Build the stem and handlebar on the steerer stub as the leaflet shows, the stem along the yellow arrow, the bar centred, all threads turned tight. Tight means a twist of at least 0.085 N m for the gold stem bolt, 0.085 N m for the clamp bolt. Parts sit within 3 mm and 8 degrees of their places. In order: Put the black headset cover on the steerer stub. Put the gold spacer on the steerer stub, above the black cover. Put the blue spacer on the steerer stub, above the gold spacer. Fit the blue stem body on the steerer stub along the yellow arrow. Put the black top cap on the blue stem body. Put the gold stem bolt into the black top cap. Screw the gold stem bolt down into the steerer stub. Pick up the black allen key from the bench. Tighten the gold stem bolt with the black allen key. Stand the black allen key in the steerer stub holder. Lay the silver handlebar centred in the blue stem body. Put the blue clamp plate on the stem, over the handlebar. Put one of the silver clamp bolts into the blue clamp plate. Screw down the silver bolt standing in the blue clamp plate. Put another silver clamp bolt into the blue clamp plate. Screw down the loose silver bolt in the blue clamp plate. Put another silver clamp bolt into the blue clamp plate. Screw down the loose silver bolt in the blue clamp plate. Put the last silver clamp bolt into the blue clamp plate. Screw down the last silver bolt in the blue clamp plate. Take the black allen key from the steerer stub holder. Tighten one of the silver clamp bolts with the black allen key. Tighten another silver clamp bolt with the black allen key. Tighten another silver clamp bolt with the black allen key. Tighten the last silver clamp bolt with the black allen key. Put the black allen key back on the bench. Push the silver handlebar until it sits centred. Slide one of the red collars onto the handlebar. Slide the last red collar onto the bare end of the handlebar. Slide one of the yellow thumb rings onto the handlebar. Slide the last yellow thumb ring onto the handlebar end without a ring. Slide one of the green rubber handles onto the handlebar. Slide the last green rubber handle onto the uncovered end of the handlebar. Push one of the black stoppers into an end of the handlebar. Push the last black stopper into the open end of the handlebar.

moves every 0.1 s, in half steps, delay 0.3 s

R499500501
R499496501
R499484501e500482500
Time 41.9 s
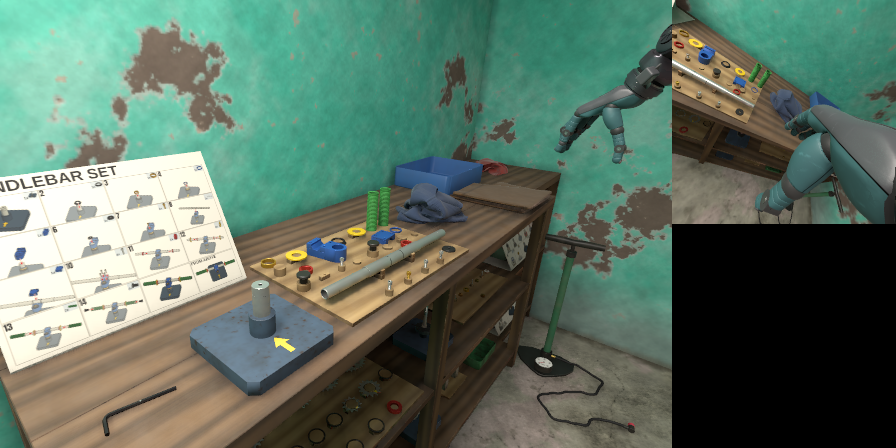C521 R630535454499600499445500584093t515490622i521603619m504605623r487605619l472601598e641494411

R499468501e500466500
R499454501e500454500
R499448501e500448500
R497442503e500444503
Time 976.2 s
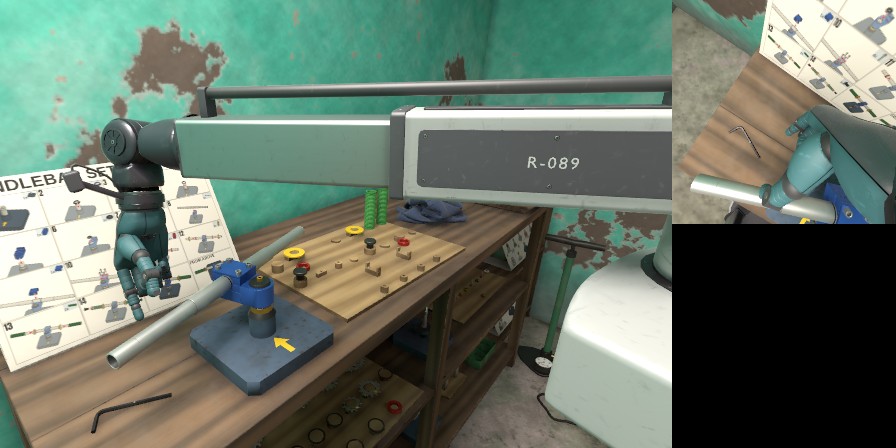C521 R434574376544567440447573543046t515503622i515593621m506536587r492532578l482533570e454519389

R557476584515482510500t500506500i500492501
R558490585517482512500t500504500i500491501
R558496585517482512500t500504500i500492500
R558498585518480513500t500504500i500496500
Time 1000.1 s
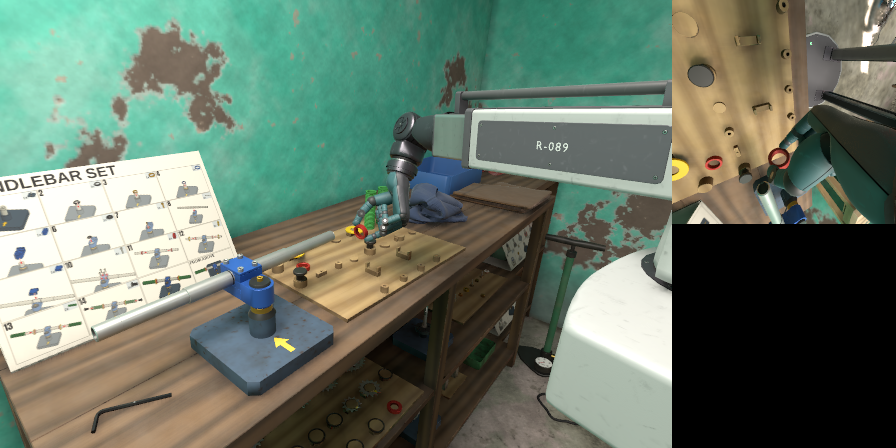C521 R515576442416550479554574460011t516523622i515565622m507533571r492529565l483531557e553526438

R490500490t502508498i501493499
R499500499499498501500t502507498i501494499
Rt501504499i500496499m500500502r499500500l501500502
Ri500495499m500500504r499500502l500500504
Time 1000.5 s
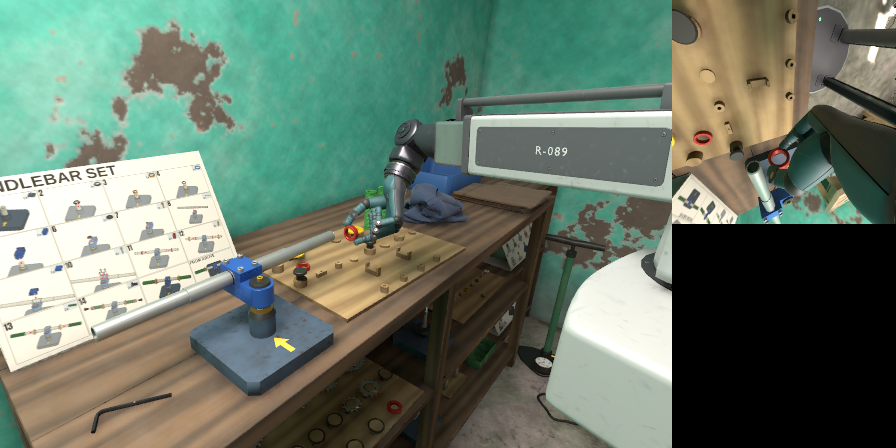C521 R511575436412541475548576457011t516523622i515566623m507533571r492529565l483531557e553528435

R491504508m500500505r499500503l500500505
R478508520m499500504r500500503
R466510529500498500500
R462512527
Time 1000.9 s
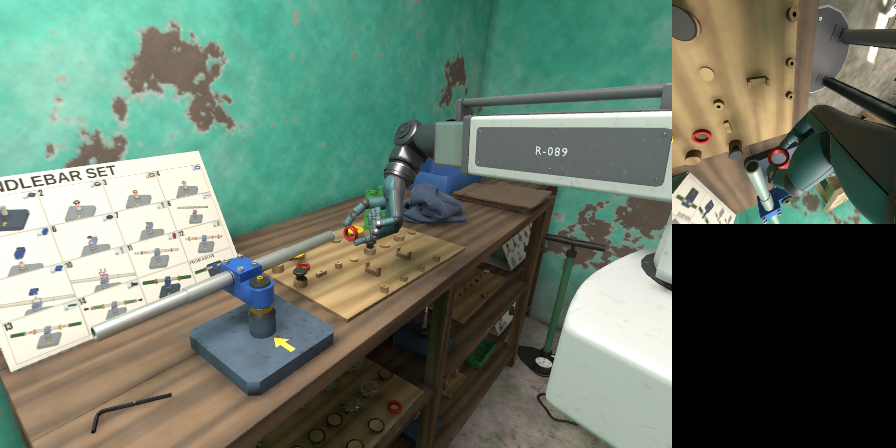C521 R510575436412541474548576457012t517523622i515566623m507533574r492529567l483531559e553528436

R471510519m500501502l501500502
R484506507
R492502497
R494502497
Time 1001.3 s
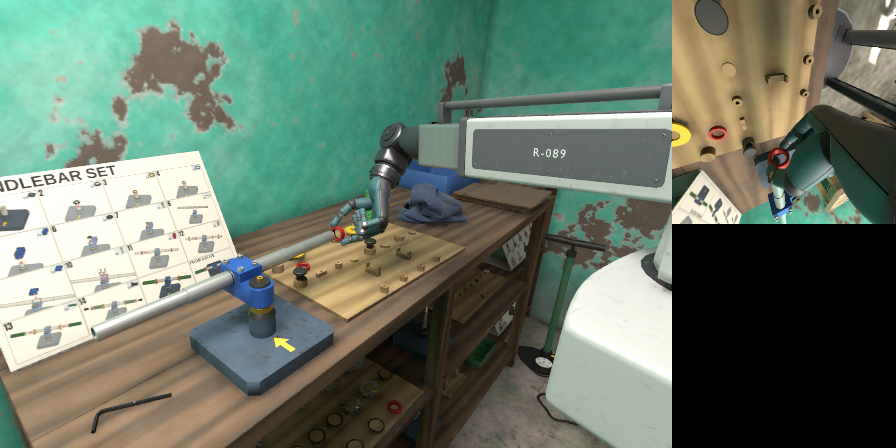C521 R503578441413541473549576457012t517523622i515566623m506533577r492529569l483531562e546530441

R494502497
R495500494
R489500488
R480500478
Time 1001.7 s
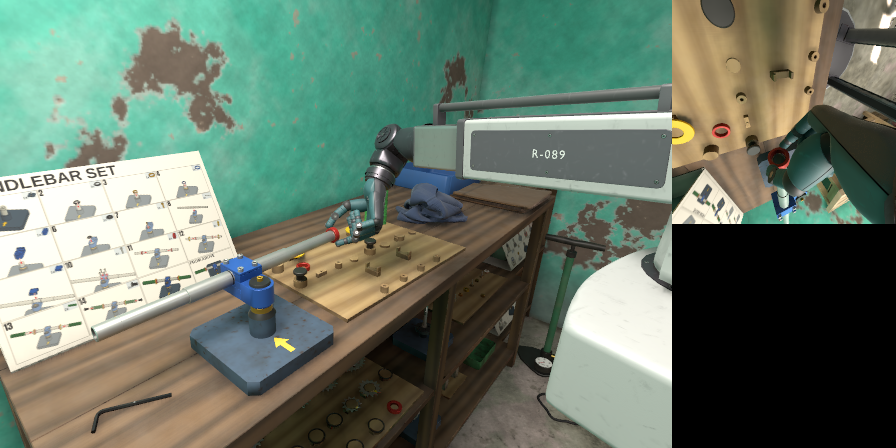C521 R501578441413541474548576457012t517523622i515566623m507534578r492529570l483531562e544531441

R471500466
R463500458
R460500455
R459500453t499504499r499500500
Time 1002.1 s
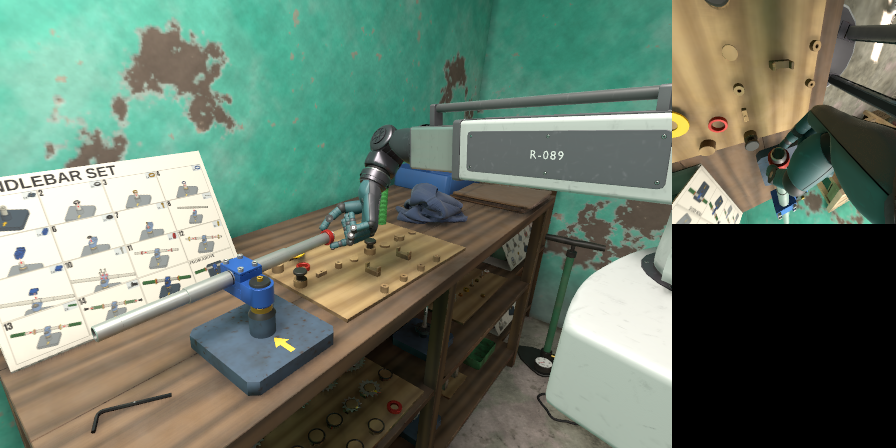C521 R497578435413541474549576457012t517523622i515566623m507534578r492529570l483531562e540531437

R460500455
R460500455
R466500463
R477498475
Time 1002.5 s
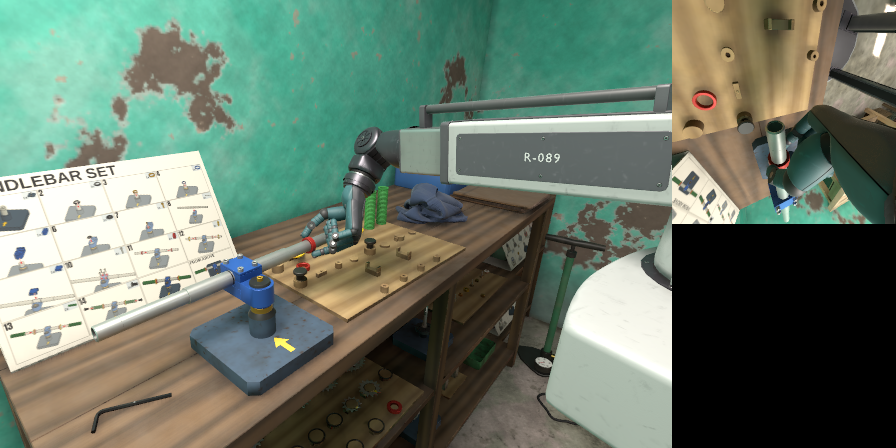C521 R488578425413541474549576457012t517523622i515566623m507534578r492529571l483531563e533531427

R485498484
R489500488
R493500493
R497500497
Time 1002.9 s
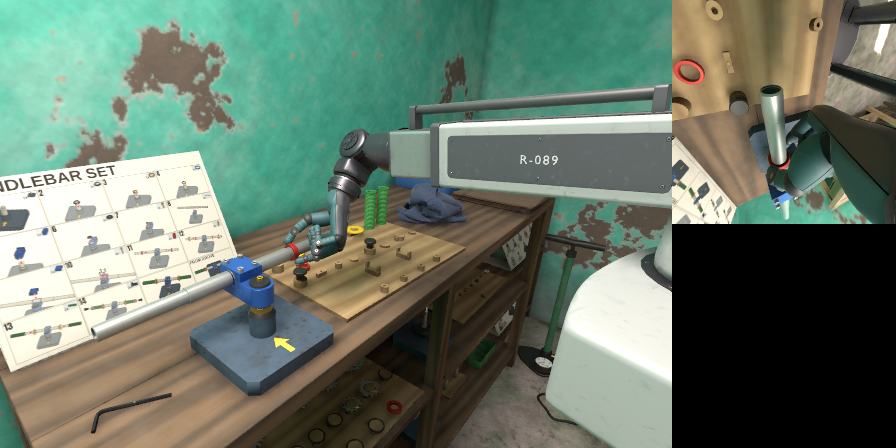C521 R482578418413541474549576457012t516523622i515566623m507534578r492529571l483531563e529530422

hold
Rt500505499
Rt500506499i501494499m500500499r500500498
Rt500503500i500497500r500500499
Rt499500500i500501500m500500501r500500501l500500501
Rt500499500m500500501r500500501l500500501
Ri500501500r499500500l501500500
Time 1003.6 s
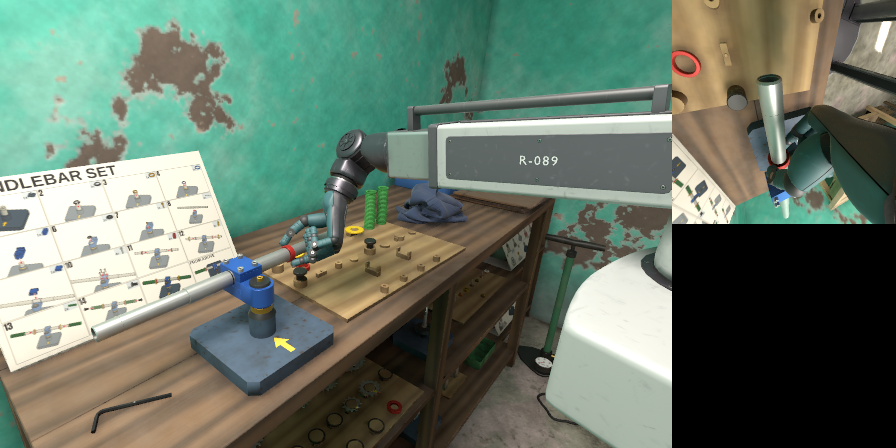C521 R481578417413541474549576457013t517522622i515566623m507534578r492529571l483531563e528531421

Rt500499500i500501500r500500499l500500499
Rt500499500i500502500
Rt500496500i500504500
Ri500506500m500500501r500500501l500500502
Rt499498500i500507500m500501503r500501503
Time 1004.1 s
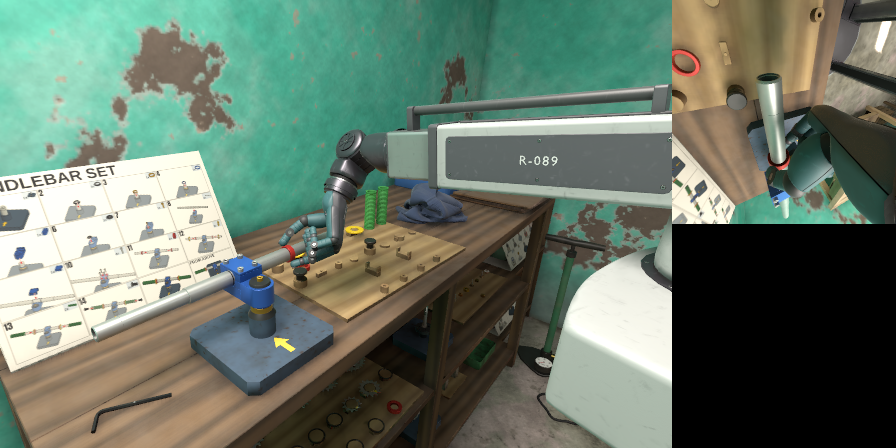C521 R481578417413541474549576457015t517521622i515568623m507534579r492529571l482531562e528531421

Rm500501505l500502504
Ri500504500m500501505r500501503l500502504
Rt499500500m500501504r500501504l500501506
R510496505m500501503
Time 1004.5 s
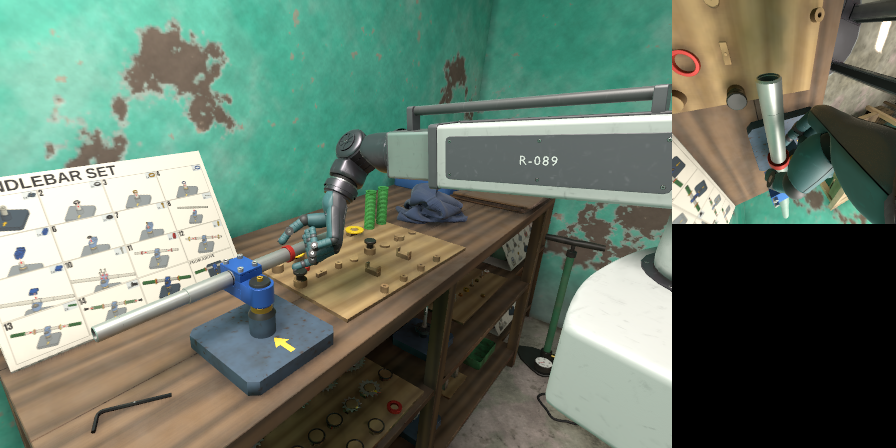C521 R481578417413541474549576457022t516518622i515575623m507535581r492530573l482531564e528531421

R522488509l500500503
R532484511
R535484511
R527488511
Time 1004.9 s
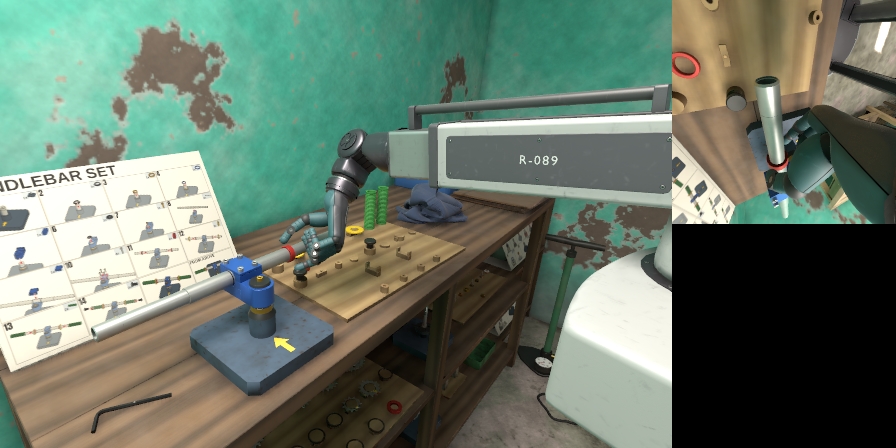C521 R482578417413541474549576457023t515518622i515577623m507536586r492531577l482532570e529530421

R511494506
hold
hold
R500488511505492506500t500501500
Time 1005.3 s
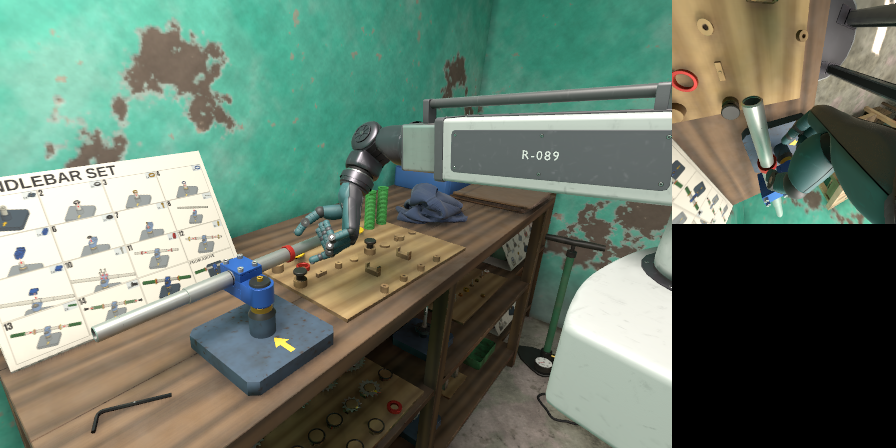C521 R488575419413541474549576457023t515518622i515577623m507536586r492531578l482532570e535527422

R501474521511484515500
R501464527514480517500
R498460530516476520500
R497458532516474523500
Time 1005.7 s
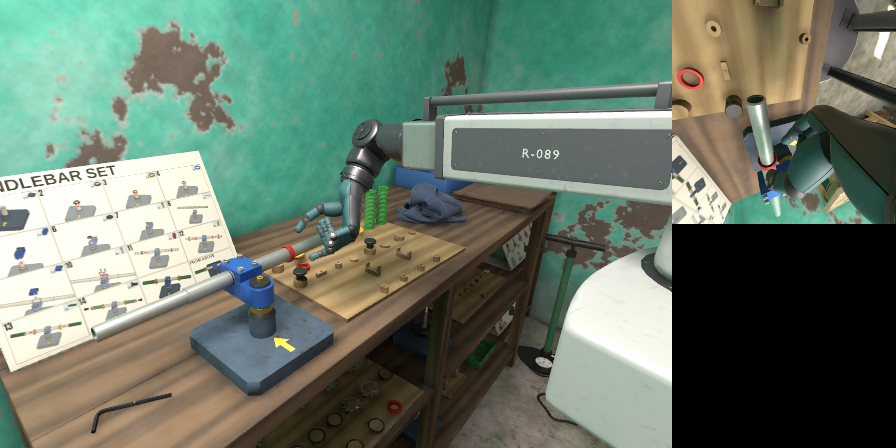C521 R488572421412538470547580463023t515518622i515577623m507536586r492531578l482532570e535526424

R499460531516476523500
R499466528518476522500
R498472527519476520500
R499480525519476520500
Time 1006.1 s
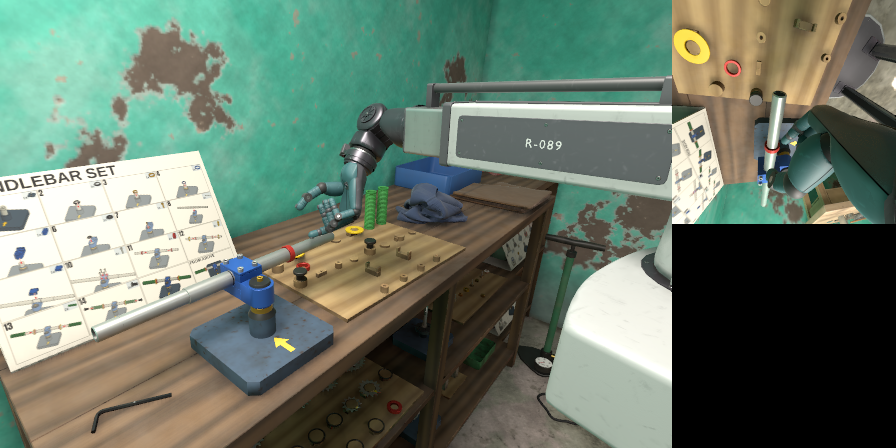C521 R488562427414528458538591482023t515519622i515577623m507536586r492531578l482532570e537520430

R499486523520476522500
R498488521520476522500
R498490521521478519500
R498494521521478519500
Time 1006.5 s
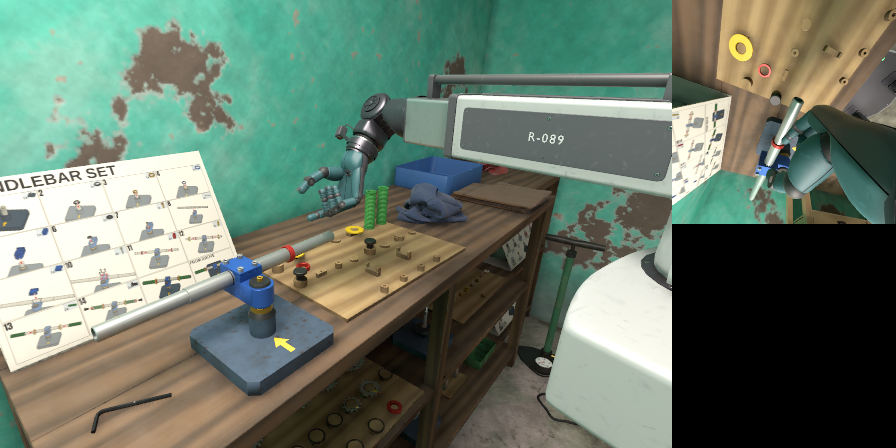C521 R488557432419522446524597503023t515519622i515577623m507536586r492531578l482532570e538518435

R498496518521476519500
R498496518522476521500
R498496518522478521500
R498496518521478519500
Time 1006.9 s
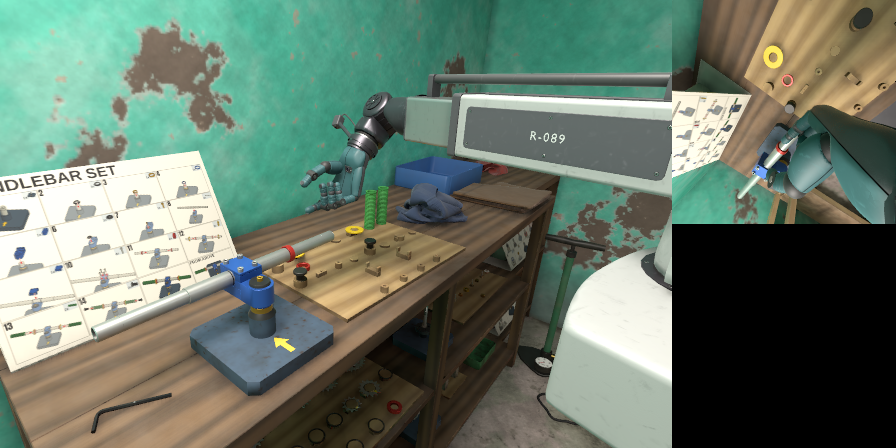C521 R487556435427520435507597521023t515519622i515577623m507536586r492531578l482532570e538518439

R498498518521478519500
R497498517521478519500
R498498516522478521500
R498500516523478519500
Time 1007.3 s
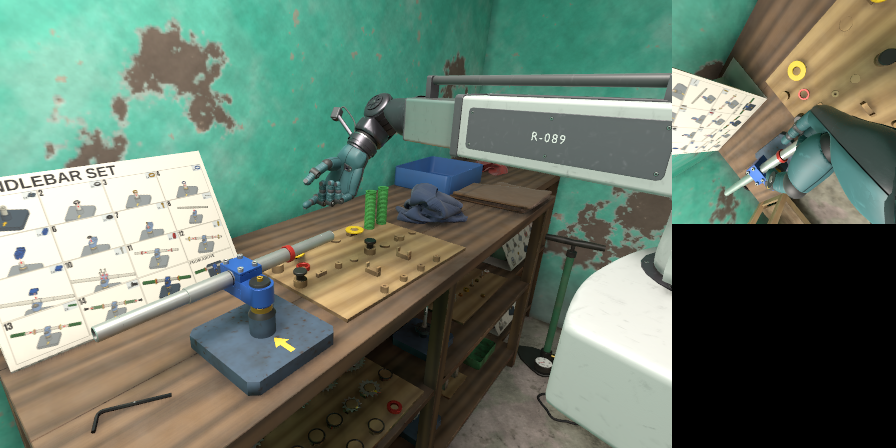C521 R487555439436521426487592537023t515519622i515577623m507536586r492531578l482532570e539518442

R498500516525478515500
R498500516525480515500
R498500516526480516500
R498502516526480516500
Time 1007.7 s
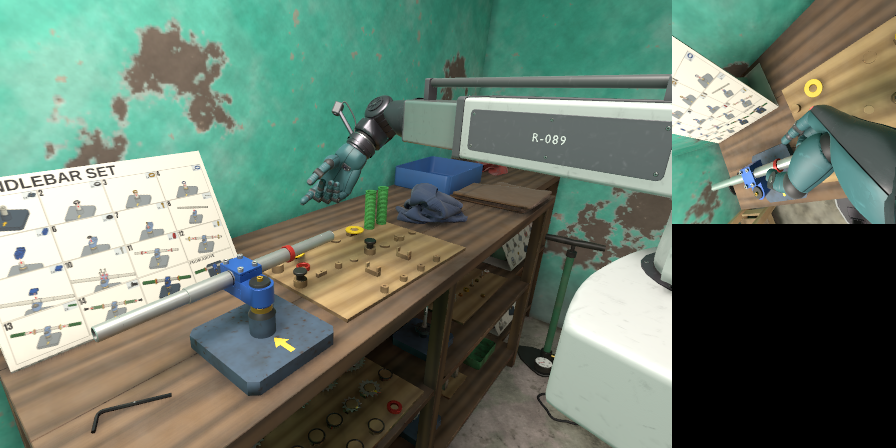C521 R487555442446527420468581549023t515519622i515577623m507536586r492531578l482532570e539519446

R499502517526480516500
R499504517526480516500
R498506516526478516500
R497508517526480516500
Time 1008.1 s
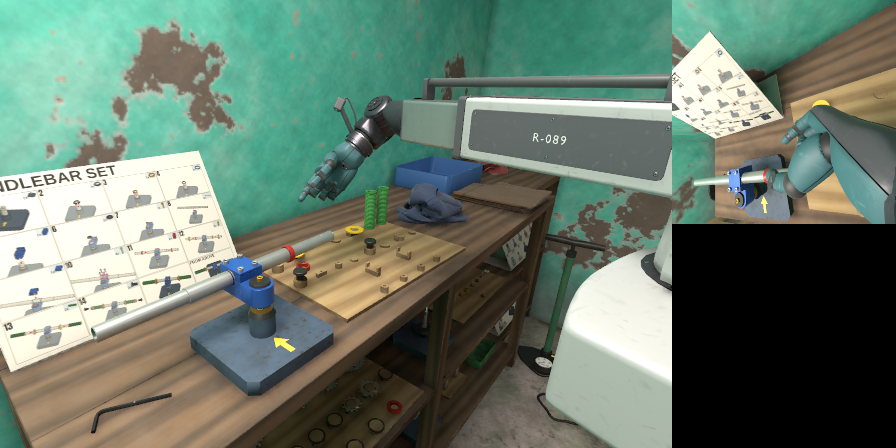C521 R487555445455537419450565557023t515519622i515577623m507536586r492531578l482532570e539520448

R498512518526480516500
R499520517525480515500
R498530518526480514500
R498554521529480514500
